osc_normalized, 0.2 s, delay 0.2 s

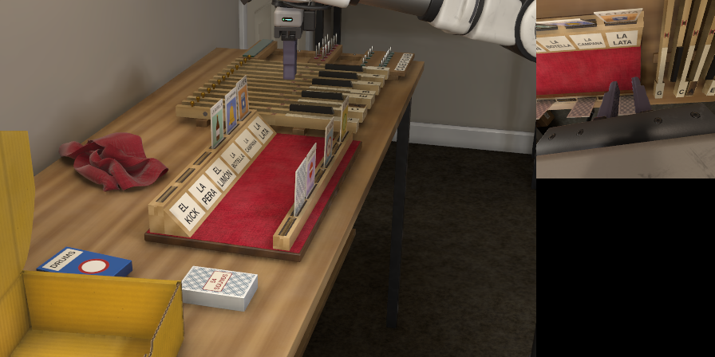R 608 -280 156, 1 -1 -100, -1 -100 1, 22. Camera 481 1185 571, 11 -91 -39, -99 -11 -1

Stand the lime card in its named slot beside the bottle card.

[-0.093, 0.011, -0.020, -0.006, 0.000, -0.472, 0.60]
